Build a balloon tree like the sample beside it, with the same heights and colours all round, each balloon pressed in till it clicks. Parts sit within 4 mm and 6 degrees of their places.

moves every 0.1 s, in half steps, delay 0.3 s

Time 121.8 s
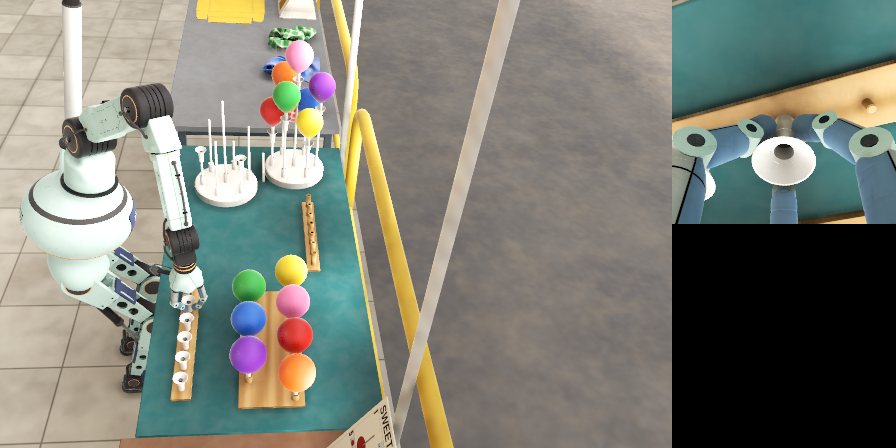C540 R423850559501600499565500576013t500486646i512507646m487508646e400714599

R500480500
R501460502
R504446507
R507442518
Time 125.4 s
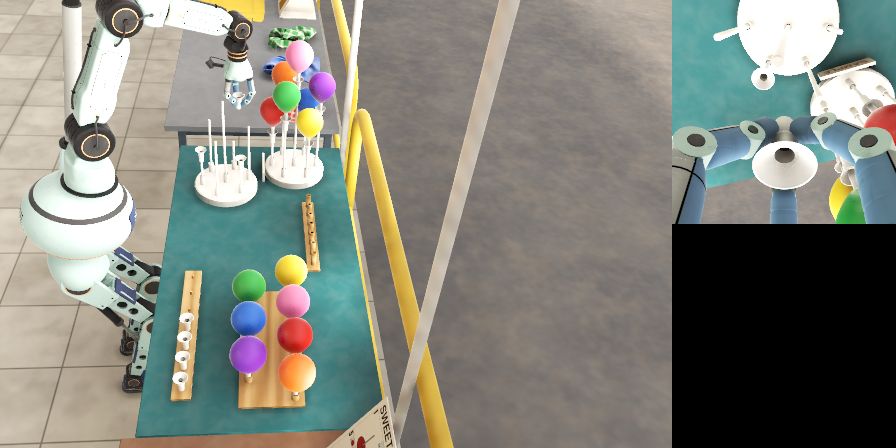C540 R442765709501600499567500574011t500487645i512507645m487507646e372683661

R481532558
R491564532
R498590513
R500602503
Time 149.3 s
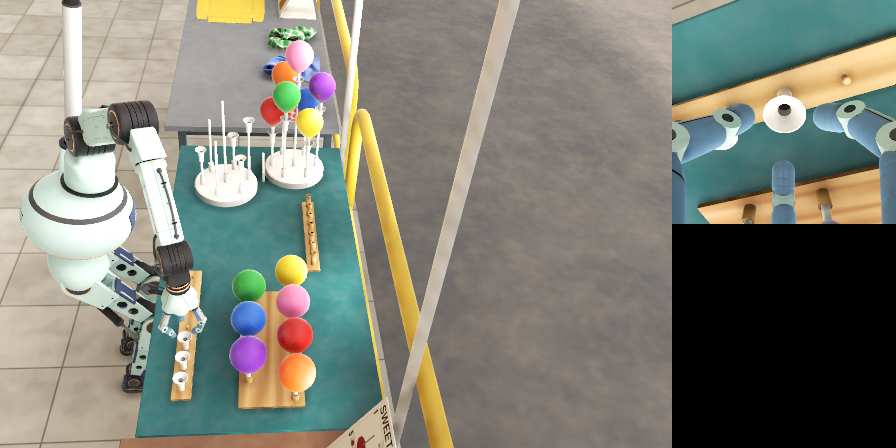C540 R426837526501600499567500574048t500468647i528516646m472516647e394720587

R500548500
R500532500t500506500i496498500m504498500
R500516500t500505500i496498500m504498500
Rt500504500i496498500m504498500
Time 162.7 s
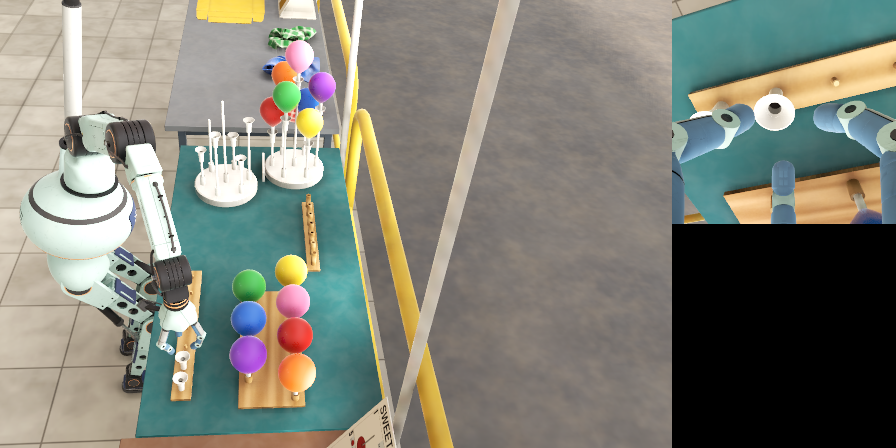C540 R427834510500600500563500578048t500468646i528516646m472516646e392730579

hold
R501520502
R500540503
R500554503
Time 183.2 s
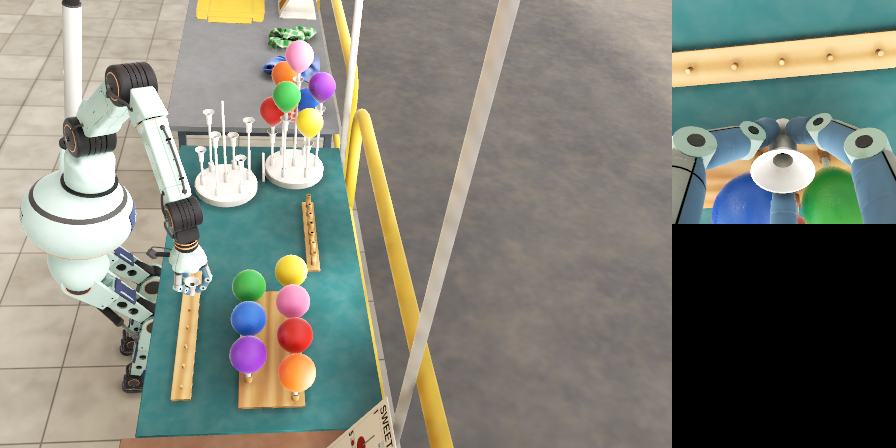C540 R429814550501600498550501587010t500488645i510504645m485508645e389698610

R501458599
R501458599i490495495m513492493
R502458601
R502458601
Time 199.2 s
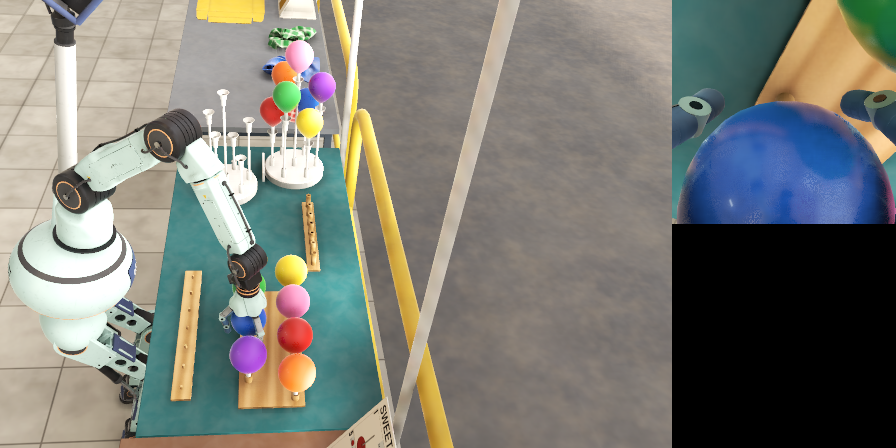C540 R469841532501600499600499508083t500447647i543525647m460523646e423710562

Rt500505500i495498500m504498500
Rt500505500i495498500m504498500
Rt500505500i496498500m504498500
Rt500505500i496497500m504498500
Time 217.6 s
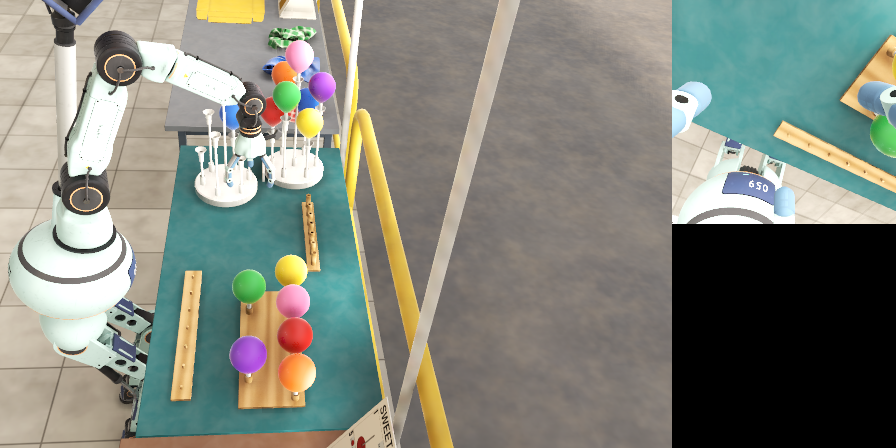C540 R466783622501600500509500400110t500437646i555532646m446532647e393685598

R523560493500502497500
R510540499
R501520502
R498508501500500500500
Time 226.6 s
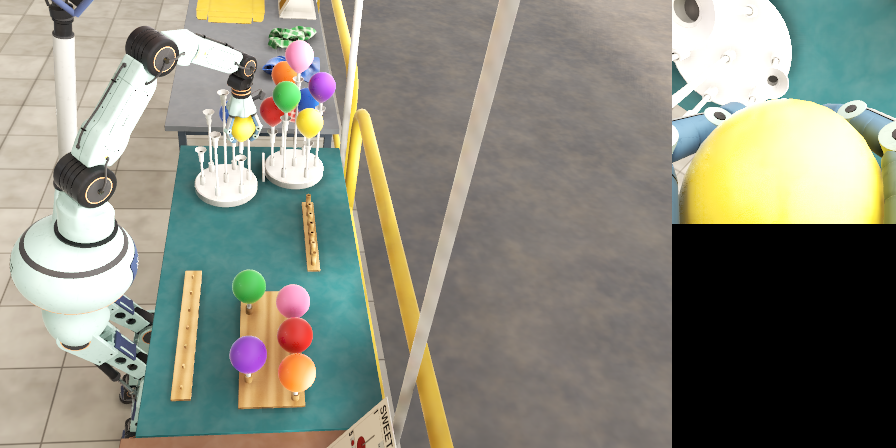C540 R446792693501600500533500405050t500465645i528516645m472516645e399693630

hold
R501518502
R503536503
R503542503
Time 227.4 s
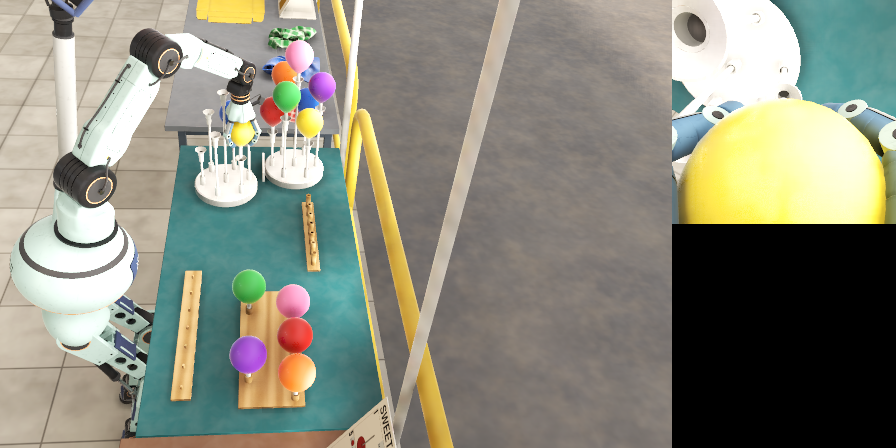C540 R446800695500600501533500405052t500463646i528515645m472516646e401696633

R500520500
R500526500
R500532500i493497498m507496498
R499532498
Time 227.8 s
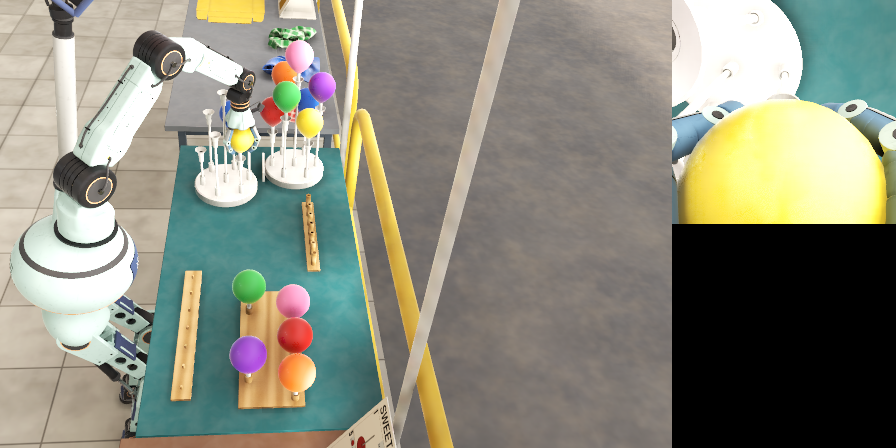C540 R446804695501600501533501405051t500463646i528515645m472516645e402697634

R499530498
hold
hold
R499514498
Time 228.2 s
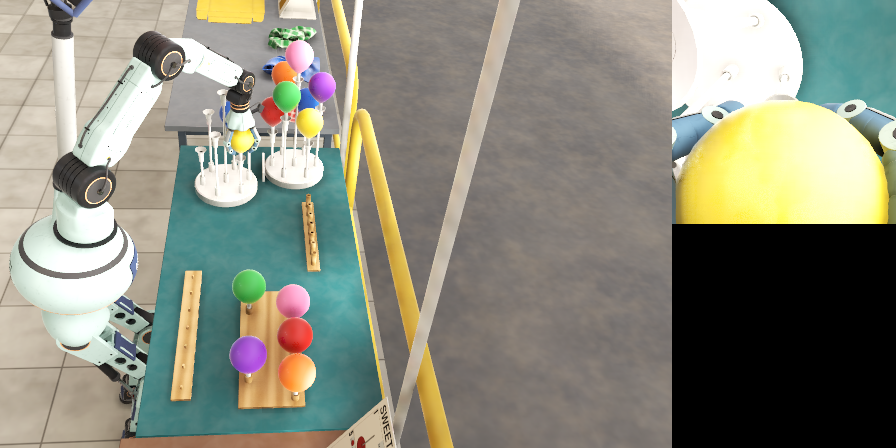C540 R446805695501600502533501405050t500463646i527515645m472515645e402698635

R499498498
R500486500
R500476500
R500478500
hold
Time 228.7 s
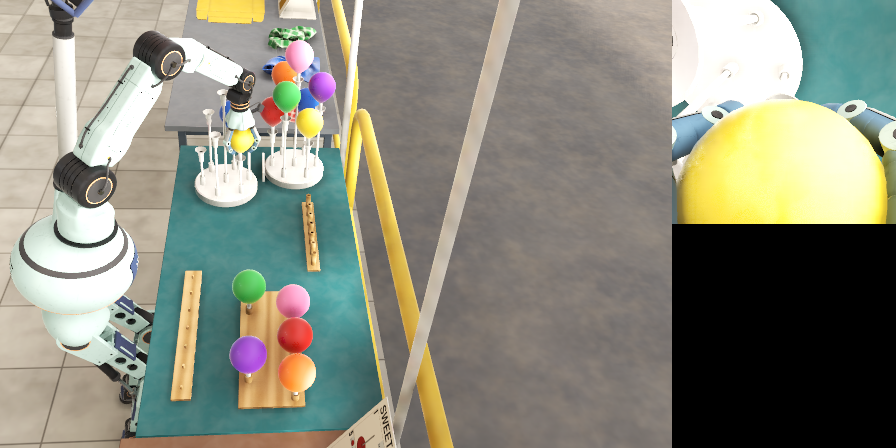C540 R446804695500600501533501405051t500463646i528515645m472515645e401697634

hold
hold
hold
R502510499497500497500
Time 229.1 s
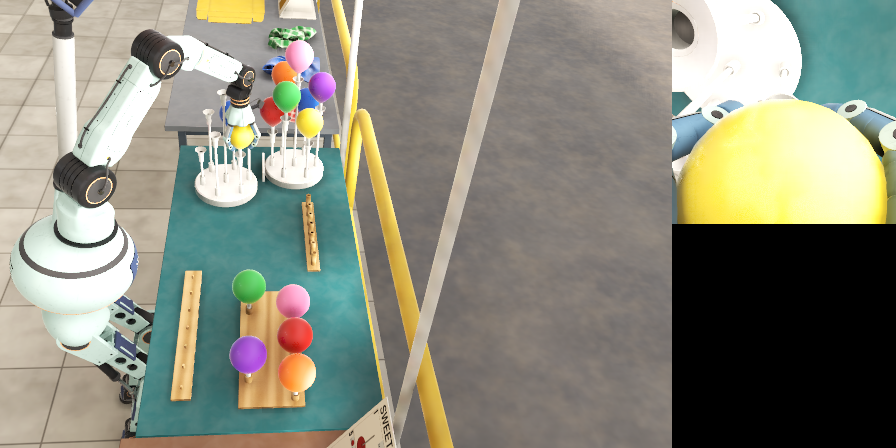C540 R446801695501600501533501405051t500463646i528515645m472515645e401696633

R502520499495500494500t500505499i495497499m505498499
R500516500t500502500i498499500m502499500
Rt500499500i501501500m499501500
R502500499t500497500i503502500m497502500
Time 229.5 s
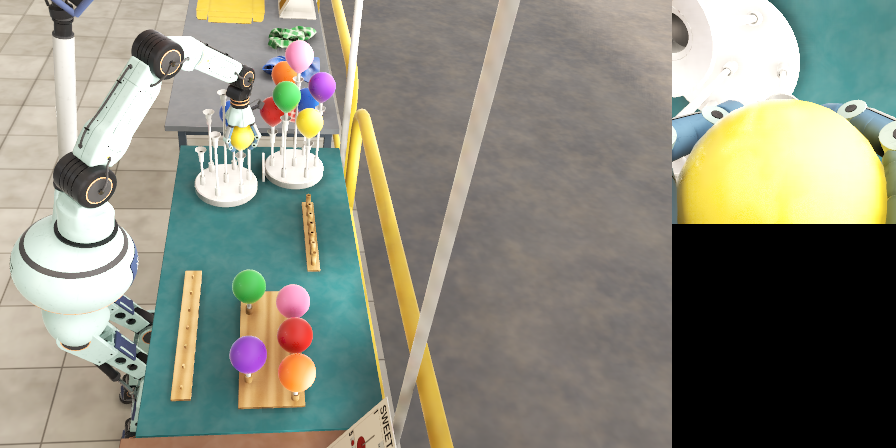C540 R446803695503600499533498405051t500462646i528515645m472515645e401697634

Rt500495500i504503500m496502500
Rt500494500i508505501m492505501
Rt500494500i508506501m491506501
Rt500498500i506504501m494505501
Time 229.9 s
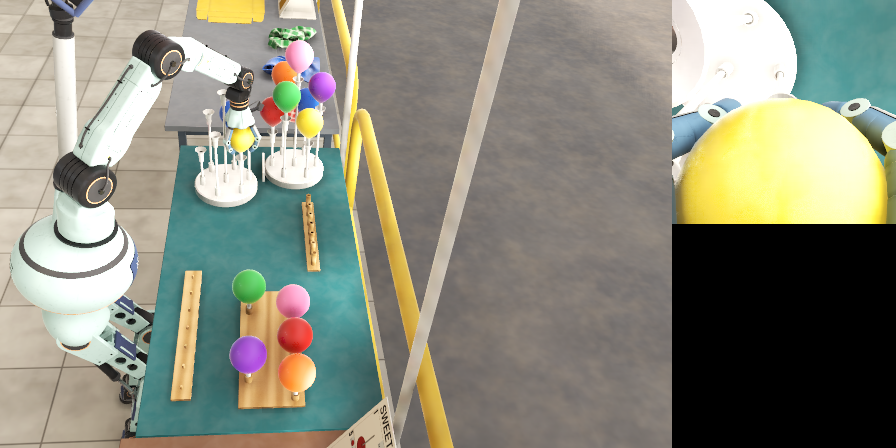C540 R446804695503600498533498405059t500459646i531517645m469517645e401697635

Rt500502500i502502500m498502500
hold
Rt500504500i498499500m502499500
Ri495497500m505497500
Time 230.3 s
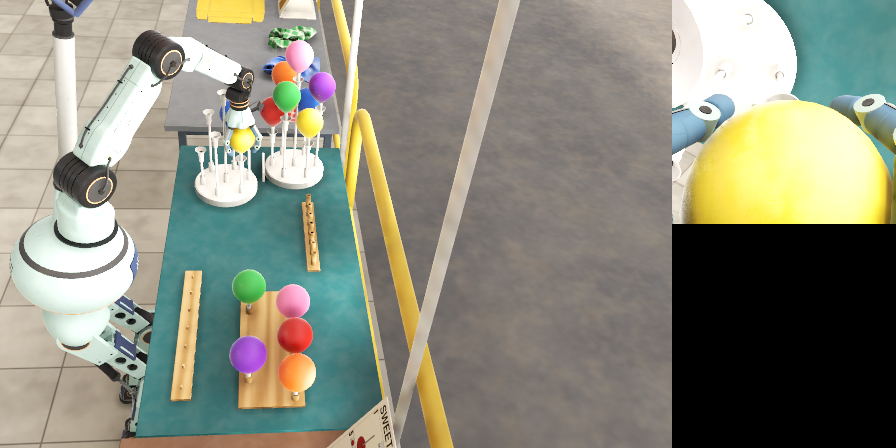C540 R446804695503600498533498405073t500455646i538522646m462522646e401697635

Rt500500501i500500501m501500500
Rt500504500i496497500m505497500
Rt500501500i501500500m499501500
hold
Rt500499500m498501500
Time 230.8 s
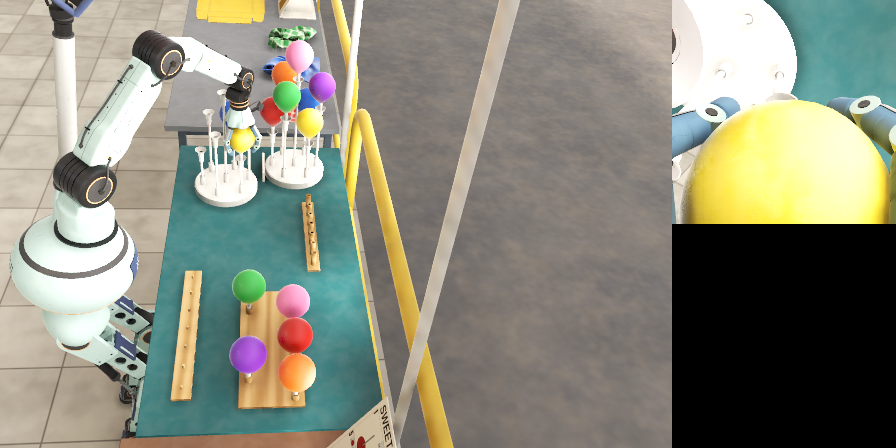C540 R446804695503600498533498405065t500459647i535520647m465520646e401697635

Rt500499500
hold
hold
hold
hold
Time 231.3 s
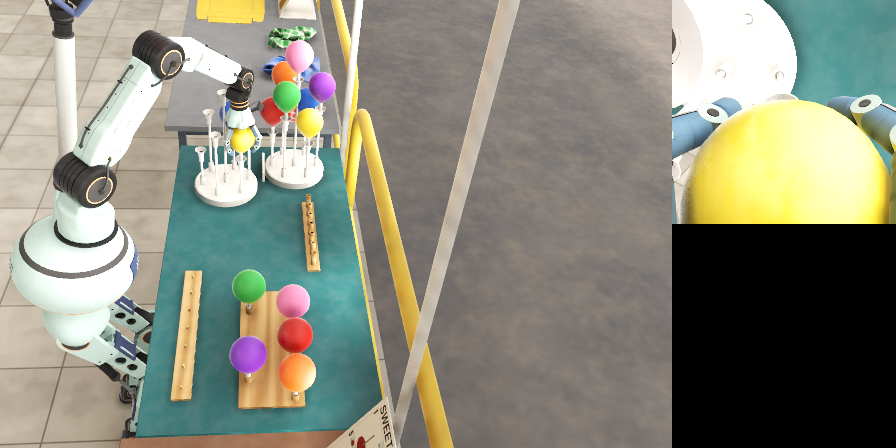C540 R446804695503600498533498405067t500459646i536521646m464521646e401697635

hold
hold
Rt500494500i505503500m495503500
Rt500482500i516509500m484509500
Rt500480500i518511500m482510500
Rt500485500
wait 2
Rm499501500
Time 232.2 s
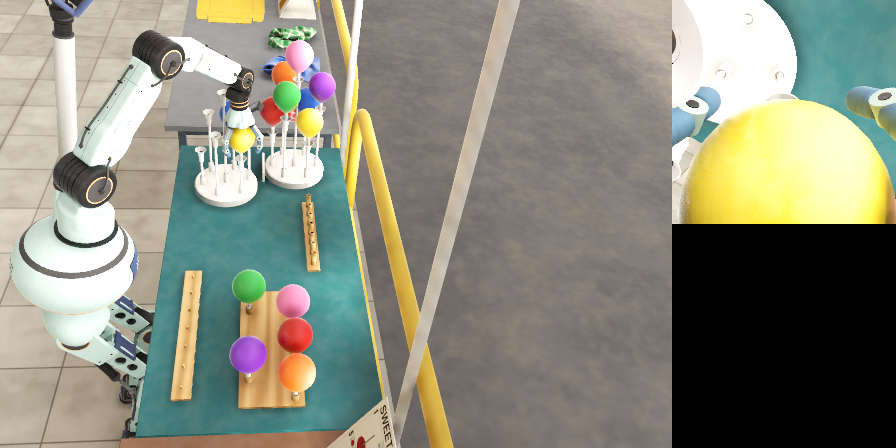C540 R446804695503600498533498405105t500439647i552530647m448530647e401697635

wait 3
R500498500
R500482500
R500462500
R500444500
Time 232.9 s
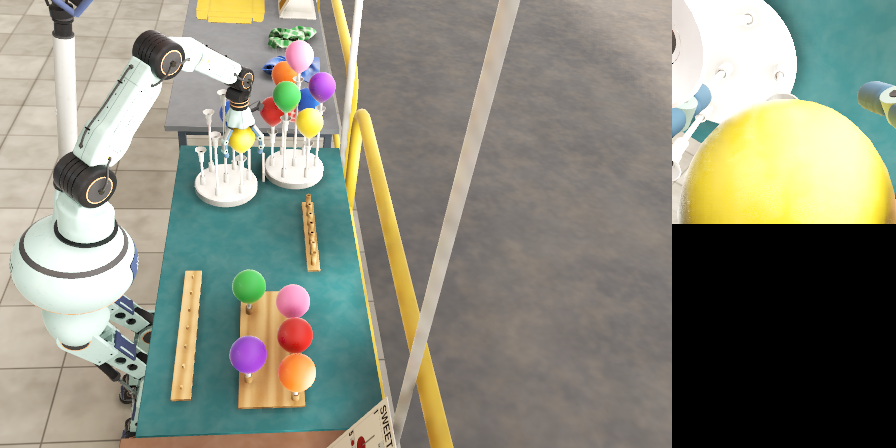C540 R446804695503600498533498405110t500437647i555532646m445531647e401697635

R500430500
R500426500
R498430501
R498440501497500500500
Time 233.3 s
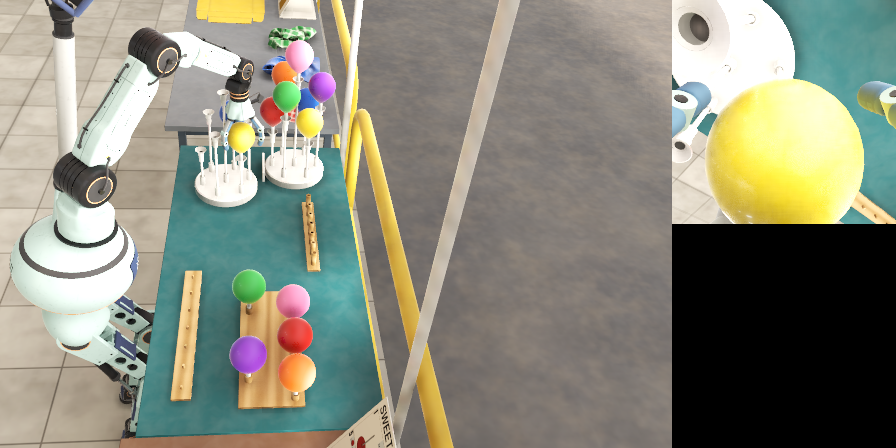C540 R446792695503600499533498405110t500437647i555532646m445531647e398693631

R500458500
R500476500
hold
hold
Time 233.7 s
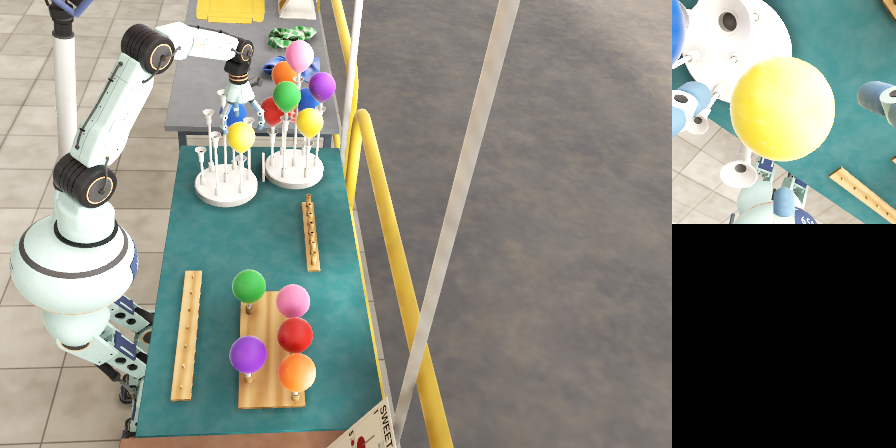C540 R446779695504600498533497405110t500437647i555532646m445531647e396691629

hold
hold
R503486495501498502500
R505472485501496502500
R510468465500494500500
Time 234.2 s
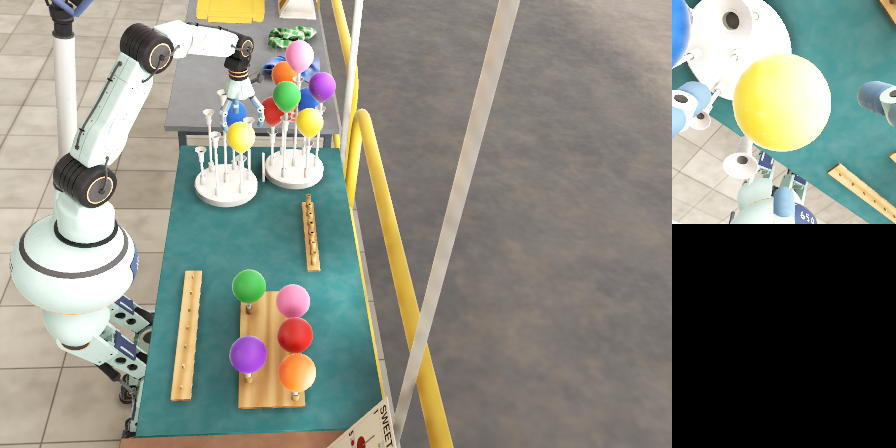C540 R446778695504600497533496405110t500437647i555532646m445531647e396691629

R515472447500490500500
R524482427500488500500
R529492411498486501500
R530502403498482501500
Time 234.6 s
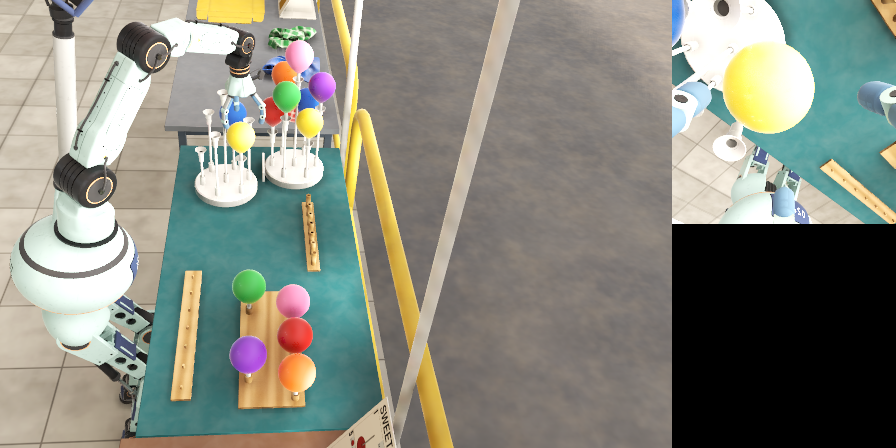C540 R448772687503600498537497407110t500437647i555532646m445531647e394687623

R530508397500480500500
R530510397498480501500
R532514399498480501500
R532518399498478501500
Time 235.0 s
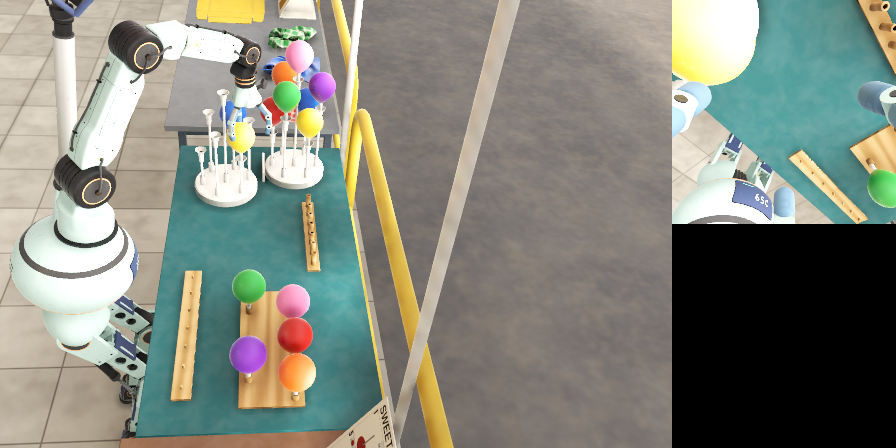C540 R455772667503600499549497413110t500437647i555532646m445532647e392682612

R532520399499476498500
R532520399499476498500
R531522402498476501500
R531524402498474501500
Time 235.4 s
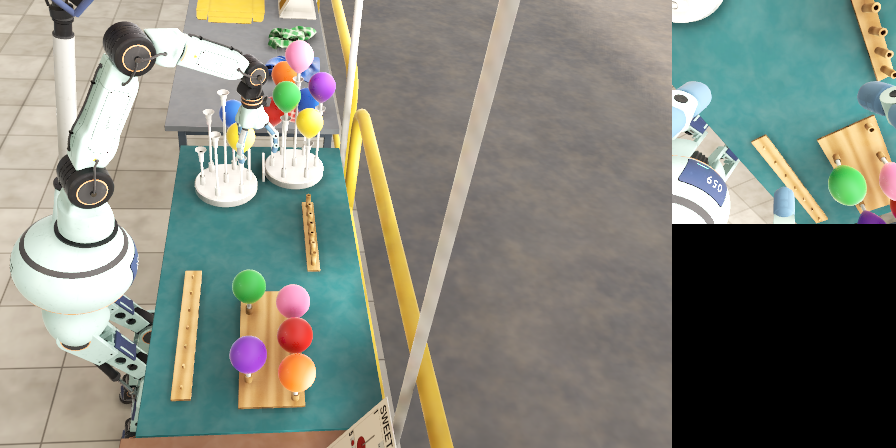C540 R462776644503600499563497423110t500437647i555532646m446532647e391680604

R530526400498474501500
R531524402498476501500
R530526400499474498500
R531526402499474498500
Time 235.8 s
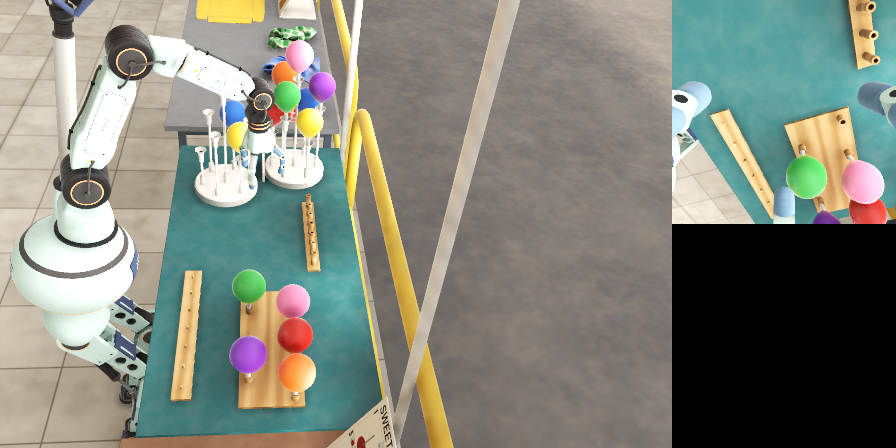C540 R469781622502600499577498436110t500437647i555532646m446532647e393680599

R530526403498474501500
R531528402498474501500
R531528402499474498500
R530528400499474498500
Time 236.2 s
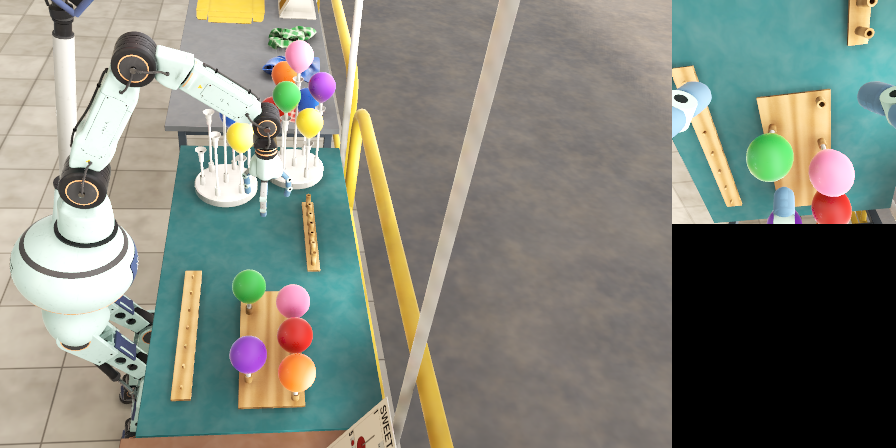C540 R476787600501600499588499452110t500437647i555532646m446532647e399682594

R530530400498474501500
R531530402498476501500
R531530404500478500500
R530530403499478498500
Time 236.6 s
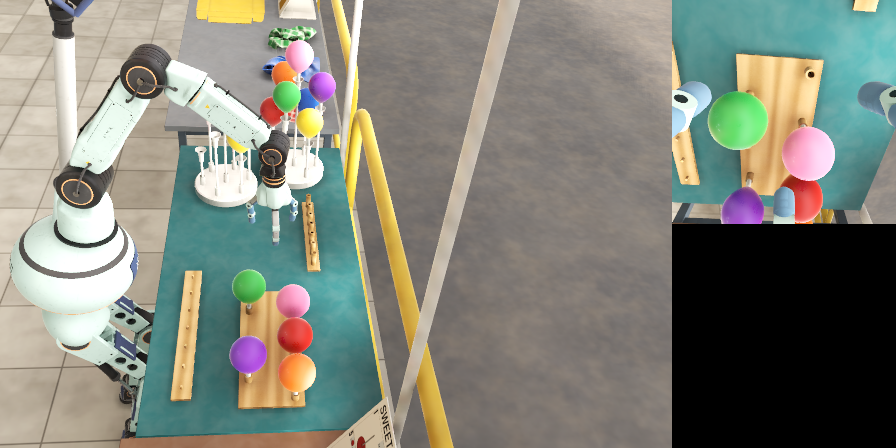C540 R482793577501600499596499471110t500437647i555532646m445532647e408687587

R530530400499478498500
R531532402500478500500
R531532404500480500500
R530530403499482498500
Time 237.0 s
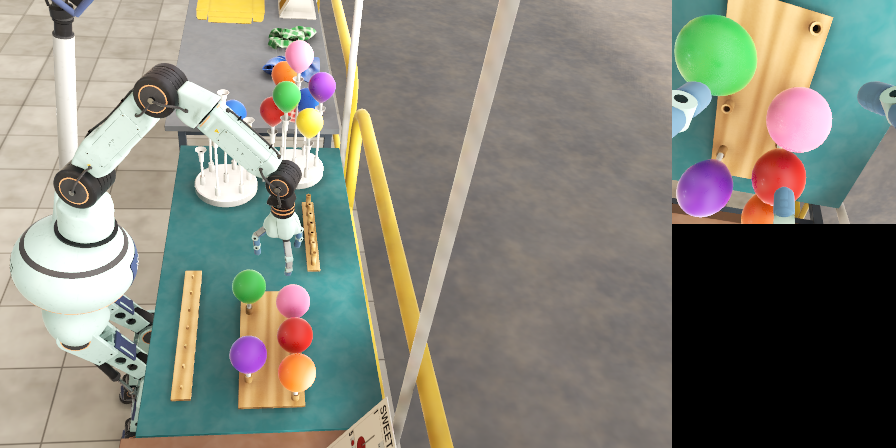C540 R489800556501600500599499488110t500437647i555532646m446532647e417694578

R528530404499482498500
R526528411497484500500
R523524425497488500500
R518518445499492498500
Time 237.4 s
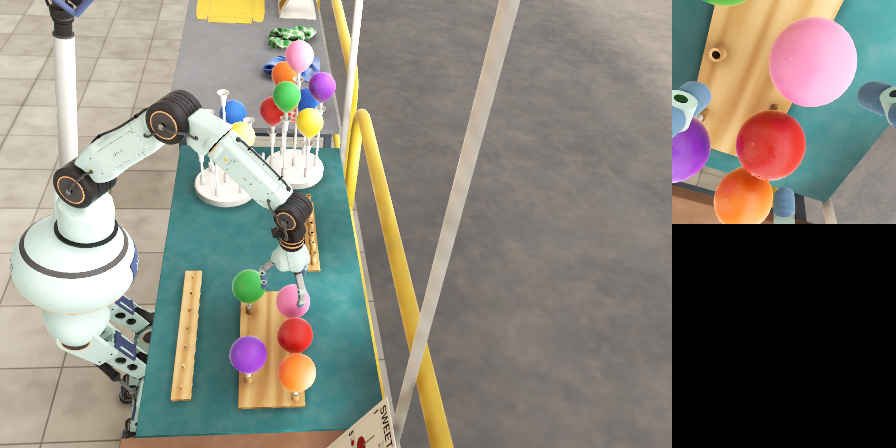C540 R496806534500600500600500502110t500437647i555532646m446532647e425705566

R511512464
R506506482500498500500
hold
R500500500
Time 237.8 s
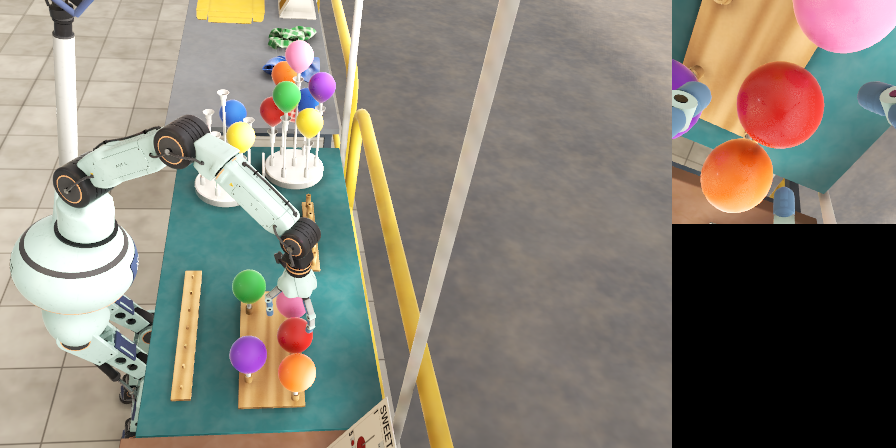C540 R500811521500600500600500509110t500437647i555532646m445532647e429713559

hold
R500504500
R500522500499500498500
R500546500
R500572500499500498500
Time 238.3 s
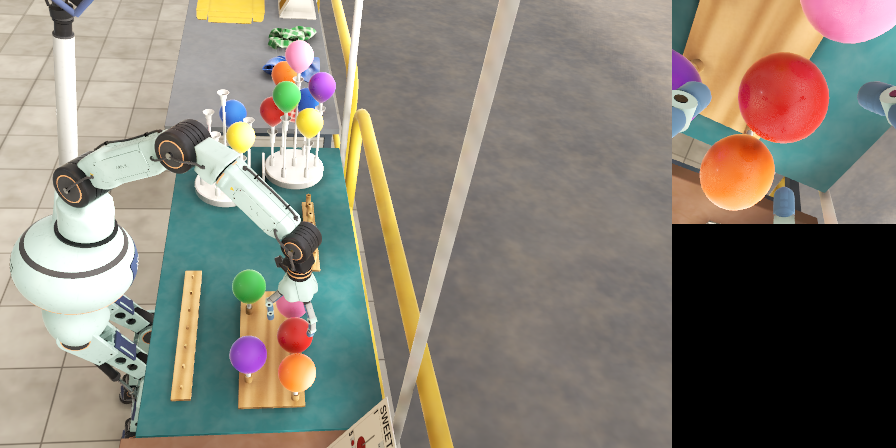C540 R500811520500600500600500510110t500437647i555532646m445532647e430714558

R500588500t500506500i495497500m504497500
R500590500
R500582500m504498500
R500562500i495497500m504498500
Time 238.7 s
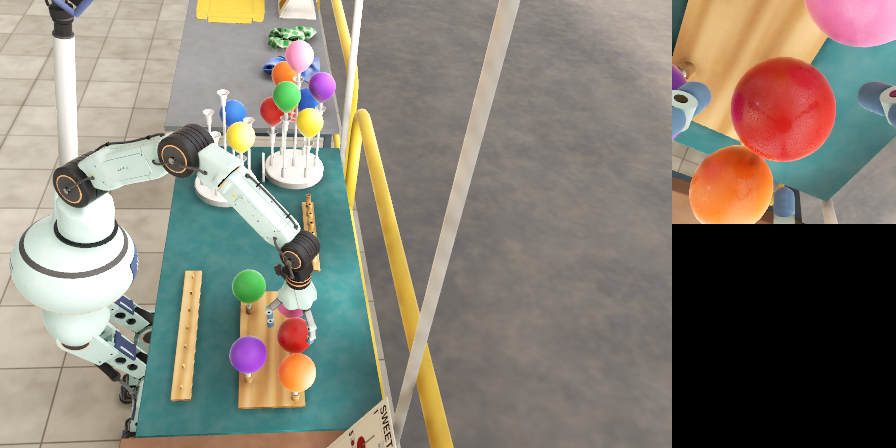C540 R500823520501600499600499510110t500437647i554532646m446531647e433720557

R500540500i495497500m505498500
R500520500t500501500m504498500
R500506500t500503500i495497500m504497500
Rt500503500i495497500m504497500
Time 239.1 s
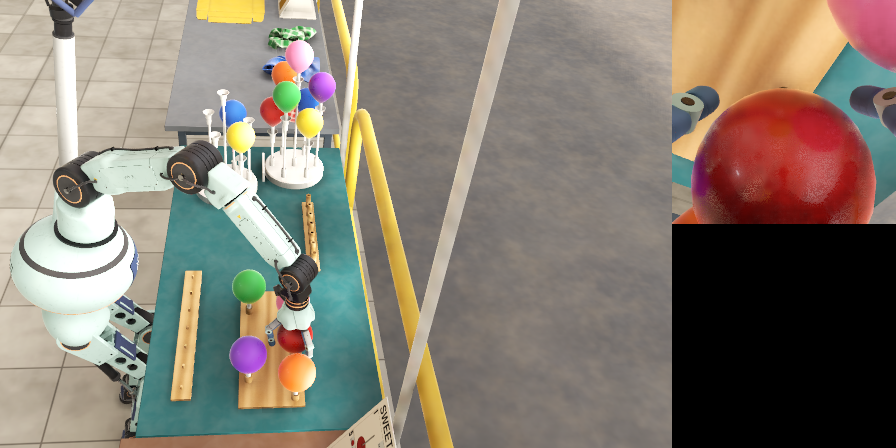C540 R500839520501600499600499510098t500443647i548528646m450529647e437728555

Rt500504500m504497500
Rt500503500i496497500m505498500
Rt500504500i496497500m505498500
Rt500505500i496497500m504498500
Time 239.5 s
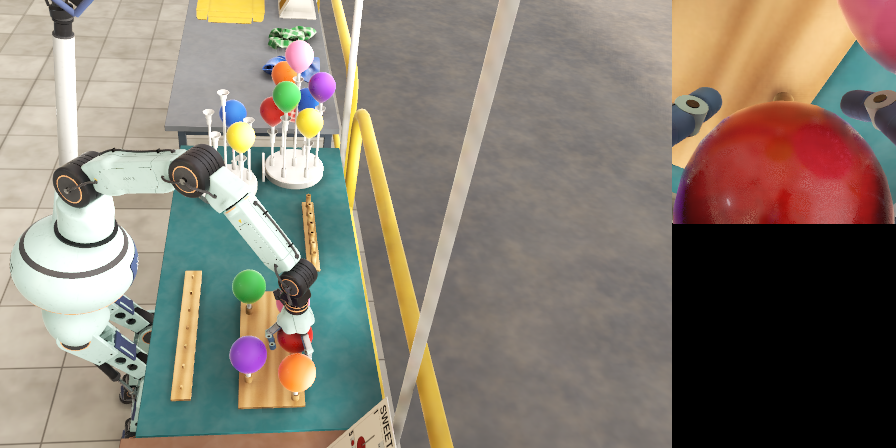C540 R500841520501600499600499510088t500446647i543525646m455526647e437728555

Rt500505500i496498500m504497500
Rt500505500i496498500m504497500
Rt500505500i496498500m504497500
Rt500505500i496498500m504498500
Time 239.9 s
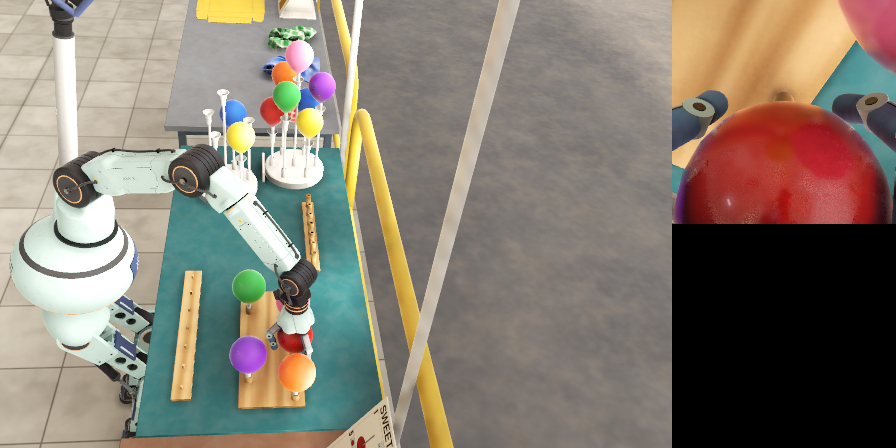C540 R500840520501600499600499510077t500451647i539522646m460523647e437728555

Rt500505500i496498500m504498500
Rt500505500i496498500m504498500
Rt500505500i496498500m504498500
Rt500505500i496498500m501500500
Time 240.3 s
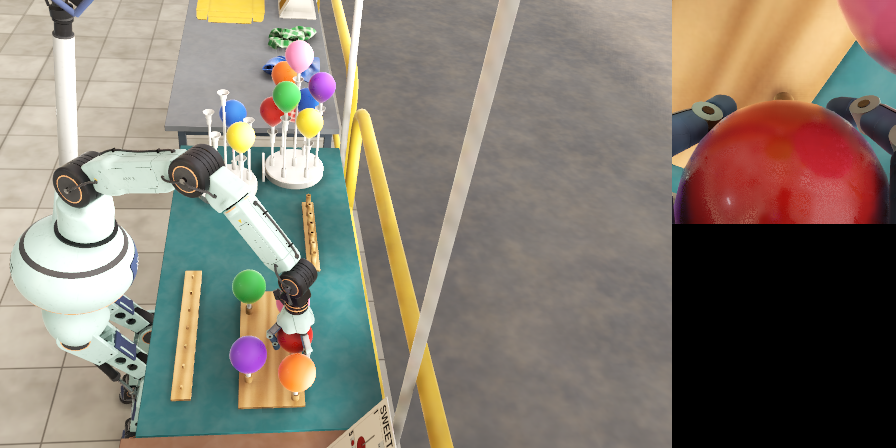C540 R500840520501600499600499510067t500457647i534520647m464520647e437728555

Rt500502499i497498499m503498499
Rt500505499i494496498m507496498
R500500500t500508498i491494497m512493497
Rt500508498i492495498m509495498
hold
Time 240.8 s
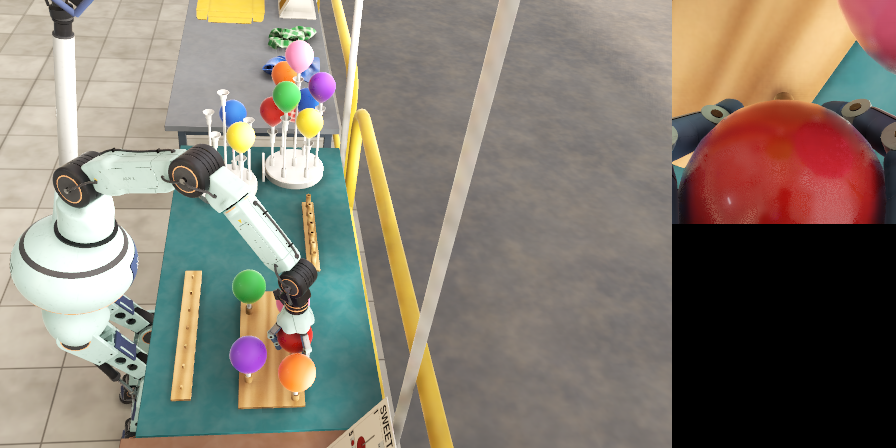C540 R500840520501600499600499510058t500461646i530517646m468518646e437728555

R500496500m506496498
R500480500
R500460500
R500444500
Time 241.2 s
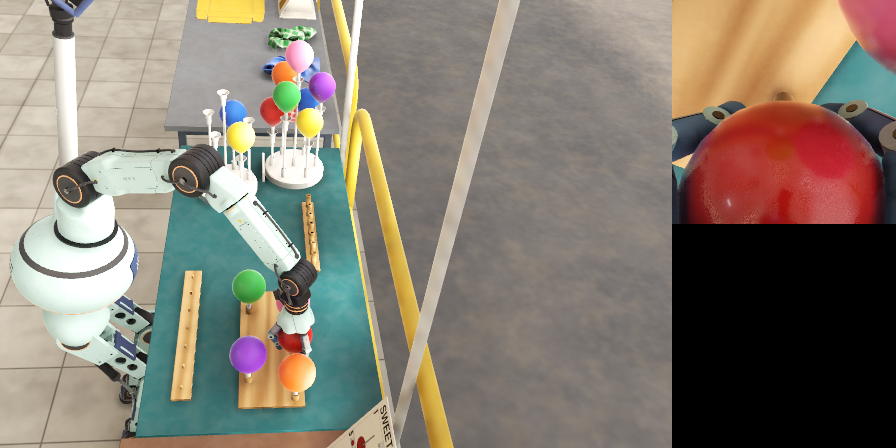C540 R500840520501600499600499510052t500464646i528516645m472516645e437728555

R498436501
R494424508500498500500
R486416520500496500500
R473416536500494500500
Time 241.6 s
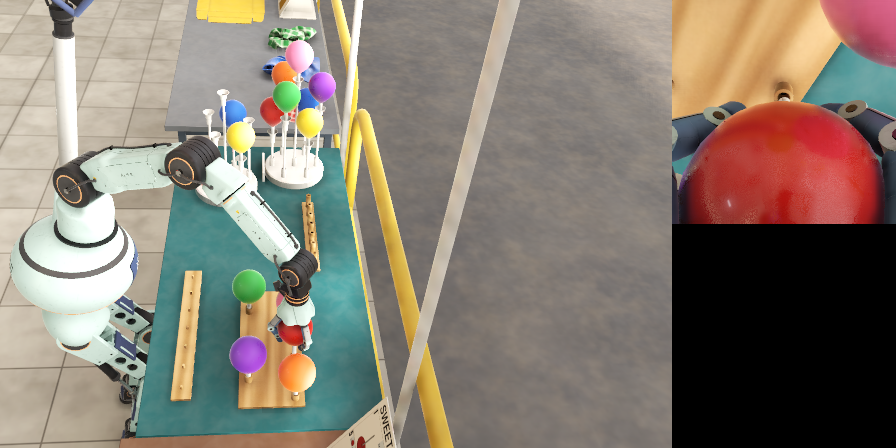C540 R500829521501600499600499510051t500464645i528516645m472516645e434721557

R462420554500492503500
R452432567500492503500
R446440575501492502500
R442450579501492502500
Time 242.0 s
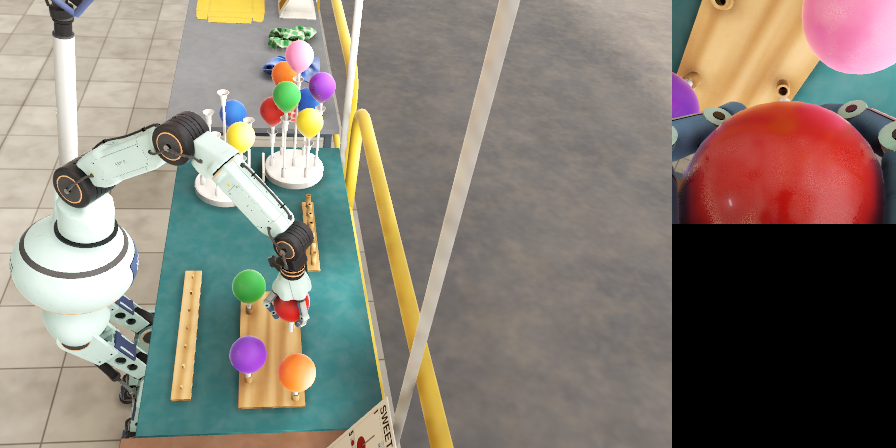C540 R494811528502600498599499514051t500464645i528516645m472516645e426706563

R441456582501490502500
R441462585501490502500
R440466586501490502500
R438470588501490502500
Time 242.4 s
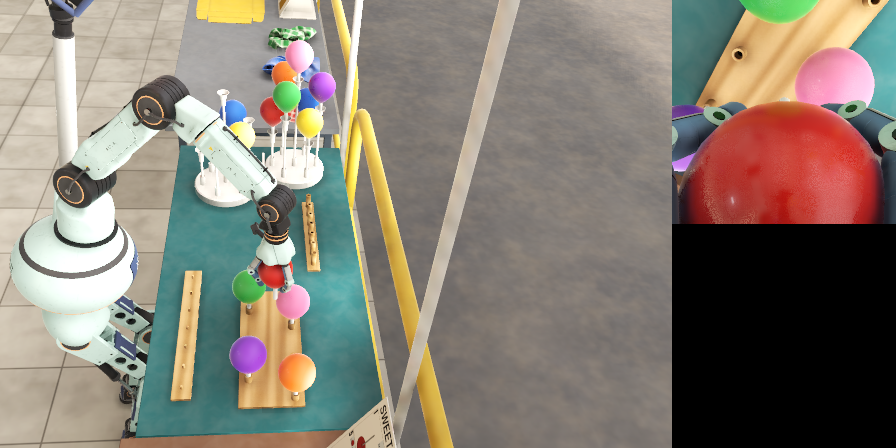C540 R482799545502600499598499521051t500464645i528516645m472516645e413691575

R439472589501490502500
R439474589501490502500
R441474591501488502500
R442474592501488502500
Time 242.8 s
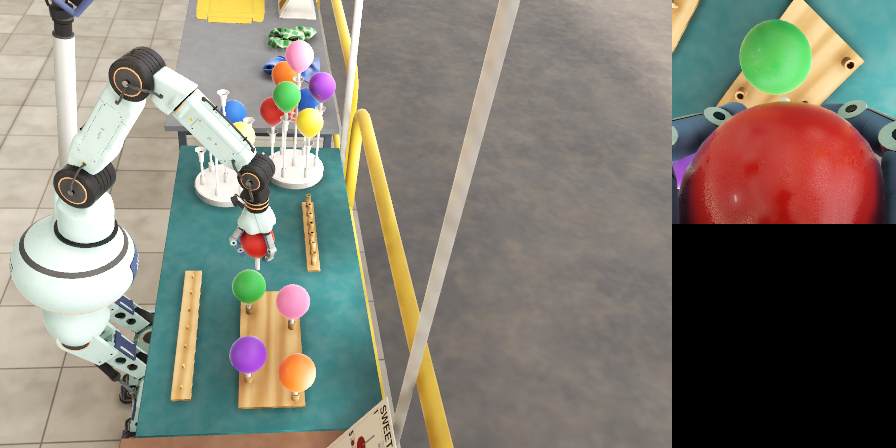C540 R469792564502600499596499528051t500464645i528516645m472516645e398681584

R443474594501490502500
R446474594501490502500
R449474594501488502500
R452474594503488503500i493495498
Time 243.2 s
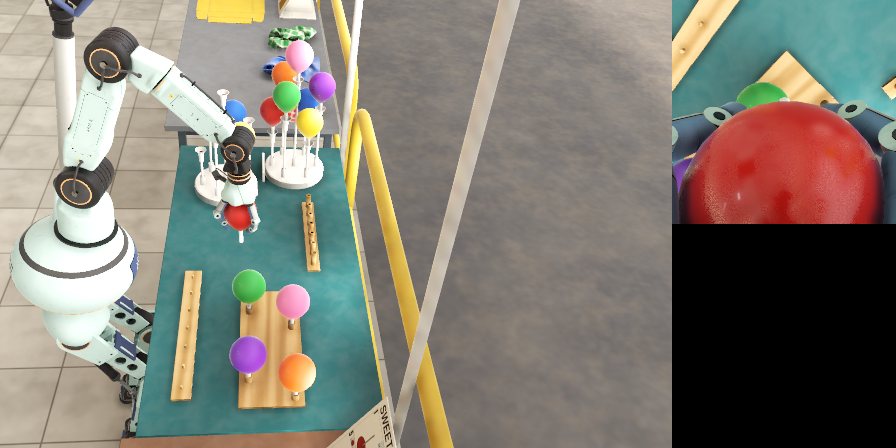C540 R456786584502600499593499536051t500465645i528516645m472516645e383675591

R452474597503488503500
R453474599501488502500
R454474600501488502500
R459474599501488502500
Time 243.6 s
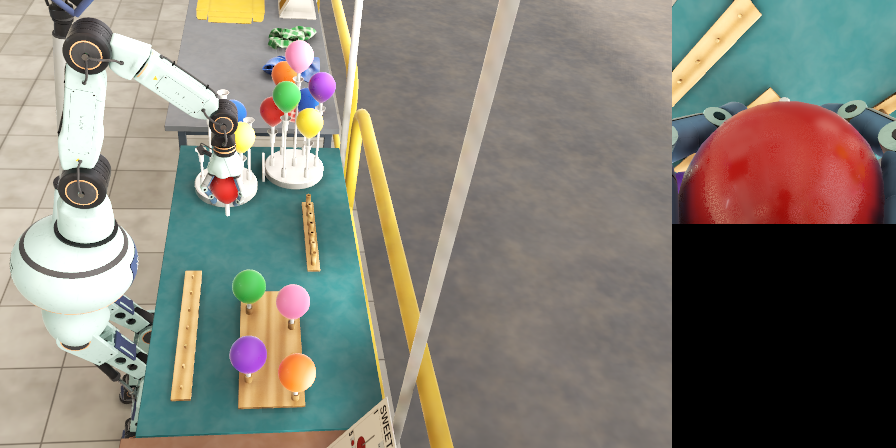C540 R445781605502600499590499544051t500465645i528515645m472516645e371673591

R461474602503488500500
R464474602504488502500
R464474602503488503500
R465474604501490502500
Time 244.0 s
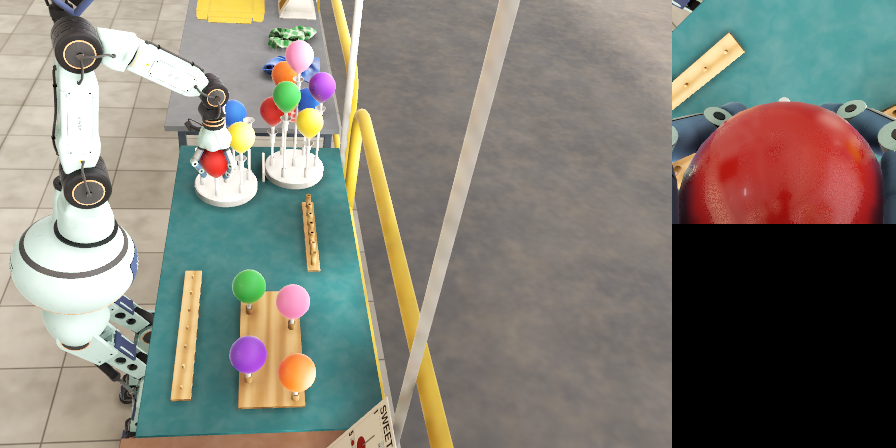C540 R435775627502600499586499552051t500465645i528515645m472516645e367672590

R469474605501490502500
R469474608501488502500
R471478607503488500500
R471482607503490500500
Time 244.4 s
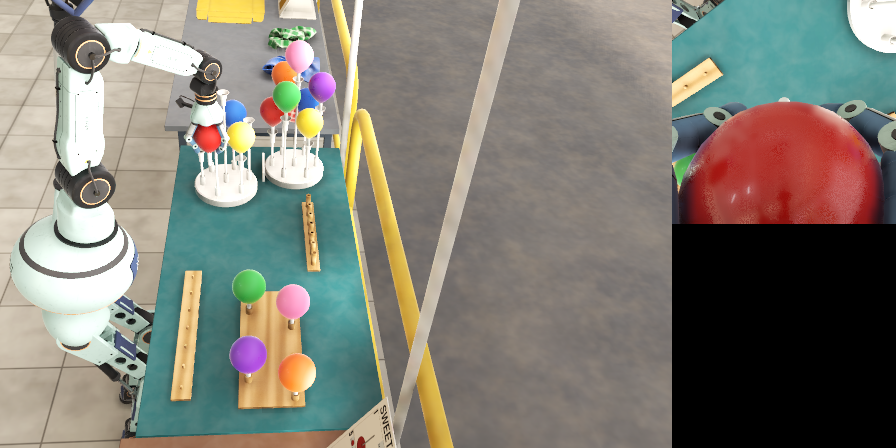C540 R427769649501600499581499559051t500465645i528515645m472516645e371673592

R469488608501490502500
R469500608501490502500
R472510606501492502500
R474524596501492502500
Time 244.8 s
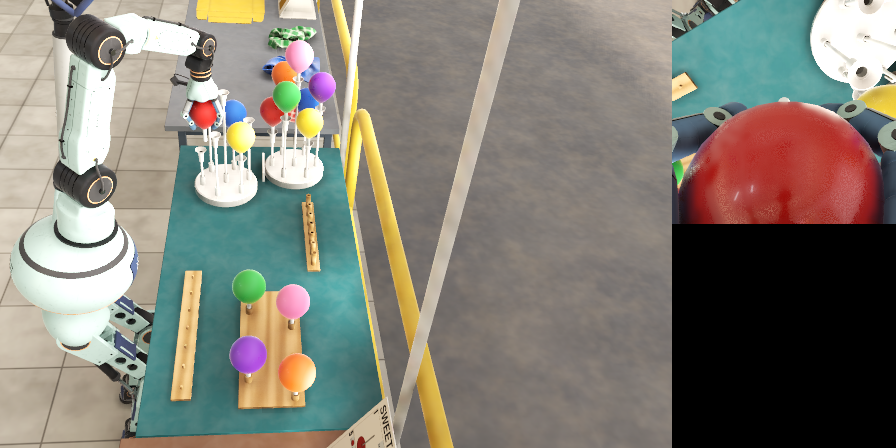C540 R420765672501600499576499565051t500465645i528515645m472516645e377675602

R477540586503492500500
R479560574503492500500
R483576560503494500500
R488584542503494500500
